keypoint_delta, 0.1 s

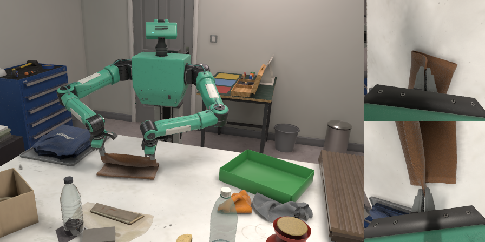R -398 783 1590, 4 94 35, -10 35 -93, 4. L -135 786 1556, 4 90 44, -10 44 -89, 3. Base. Camera 1687, 1 35 94, 100 -2 0

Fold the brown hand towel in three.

R497517482502497503503495512 L498517482501495512500498503 B500500500
